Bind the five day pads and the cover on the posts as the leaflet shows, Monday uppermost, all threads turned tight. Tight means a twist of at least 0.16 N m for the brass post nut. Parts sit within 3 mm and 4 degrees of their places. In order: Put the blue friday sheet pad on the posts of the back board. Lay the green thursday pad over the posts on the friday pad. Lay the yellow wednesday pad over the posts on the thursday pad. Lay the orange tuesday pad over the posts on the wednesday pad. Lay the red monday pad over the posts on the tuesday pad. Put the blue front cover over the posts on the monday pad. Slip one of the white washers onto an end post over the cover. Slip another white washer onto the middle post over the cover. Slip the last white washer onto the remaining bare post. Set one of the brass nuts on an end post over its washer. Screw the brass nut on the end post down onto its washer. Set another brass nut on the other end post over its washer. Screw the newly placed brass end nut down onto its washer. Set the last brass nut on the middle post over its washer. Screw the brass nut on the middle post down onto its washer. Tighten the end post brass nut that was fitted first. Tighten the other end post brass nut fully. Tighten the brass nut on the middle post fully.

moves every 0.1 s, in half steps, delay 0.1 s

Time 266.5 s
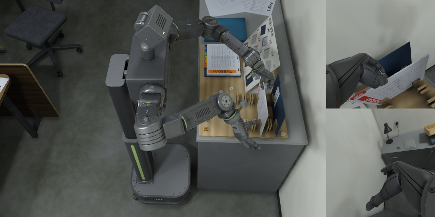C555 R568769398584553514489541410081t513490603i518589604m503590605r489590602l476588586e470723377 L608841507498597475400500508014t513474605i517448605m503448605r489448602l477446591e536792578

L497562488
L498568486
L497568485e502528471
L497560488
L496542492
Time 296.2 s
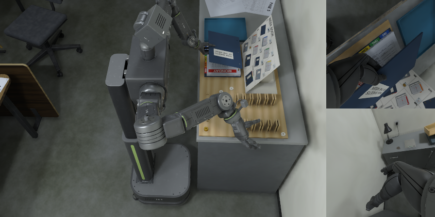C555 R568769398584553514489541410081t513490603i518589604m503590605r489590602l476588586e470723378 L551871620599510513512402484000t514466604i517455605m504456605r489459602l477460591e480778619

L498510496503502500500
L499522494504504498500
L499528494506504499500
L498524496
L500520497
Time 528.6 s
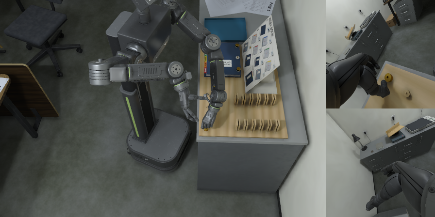C555 R517777435583553481456541421081t513490603i518589604m503590605r489590602l476588586e419732455 L529893484500600501557499582021t513484591i514437592m506463562r492466555l482467550e538816567

hold
hold
hold
hold
hold
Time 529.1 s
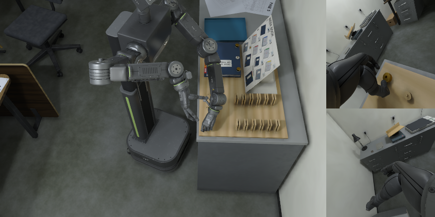C555 R517777436583553481456541420081t513490603i518589604m503590605r489590602l476588586e419732455 L529897483500600500557499582021t513484591i514437592m506463562r492466555l482467550e534819566

hold
L501498506
L499496507
hold
L499498504
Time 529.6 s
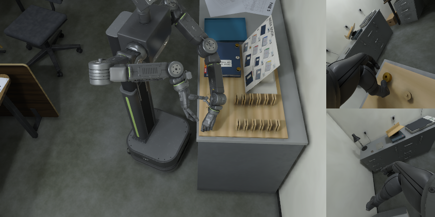C555 R517777436583553481456541420081t513490603i518589604m503590605r489590602l476588586e419732455 L529896483501600500557499582021t513484591i514437592m506463562r492466555l482467550e534819566

hold
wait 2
L499508504
L499520507
L498526509e476524494
L497526508e474524495
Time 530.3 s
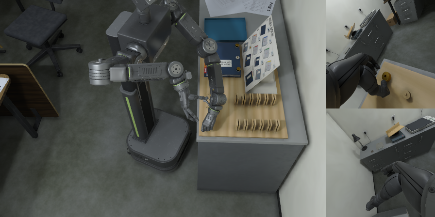C555 R517777436583553481456541420081t513490603i518589604m503590605r489590602l476588586e419732455 L530898484501600500557499582021t513484591i514437592m506463562r492466555l482467550e534820566

L498522506e476522492
L499520504
L499514504500500500500
hold
hold
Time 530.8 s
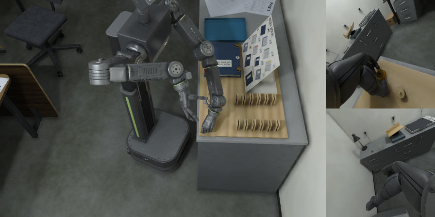C555 R517777436583553481456541421081t513490603i518589604m503590605r489590602l476588586e419732455 L530903484500600500557499582021t513484591i514437592m506463562r492466555l482467550e529824565

hold
hold
Lt501495500i501505500
hold
Li500505500
Lt500498500i500505500
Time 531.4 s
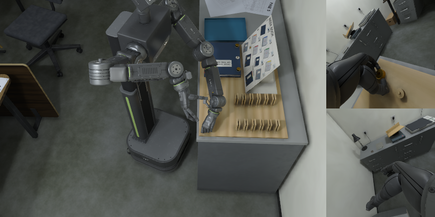C555 R517777436583553481456541420081t513490603i518589604m503590605r489590602l476588586e419732455 L530903484500600500557499582015t514480591i514442592m506463562r492466555l482467550e529824565

Lt500498500i500505500
Li501505500
Lt500501499i500501499
Lt500498498i501503498m500500499r500500499l500500499
Lt500494498i501505497m500500497r500500497l501500498
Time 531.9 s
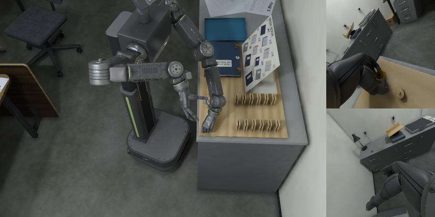C555 R517777436583553481456541420081t513490603i518589604m503590605r489590602l476588586e419732455 L530903484500600500557499582013t514480591i515445592m506463562r492466555l482467550e529824565

hold
Lt501493498i501507497m500500497l501500498
Lm500500497r500500498l500500498
Lr500500498
Lt500494498i501508497m500500497r500500498l500500498
